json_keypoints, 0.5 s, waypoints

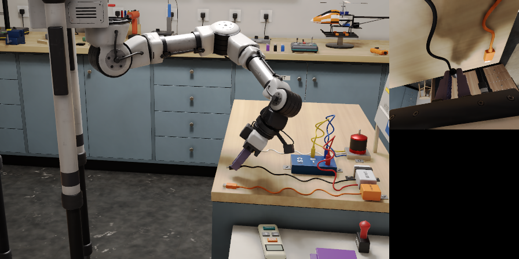R 573 -202 38, -50 23 -83, -39 -92 -2, 12. Camera 234 -1492 582, 16 94 -32, 99 -17 1
{"arm": {"points": [633.1, -229.6, 137.9, 578.8, -187.1, 38.3, 566.2, -216.7, 37.8]}}

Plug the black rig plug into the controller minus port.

{"arm": {"points": [657.0, -202.3, 211.1, 661.4, -190.3, 91.4, 654.3, -209.0, 90.9]}}
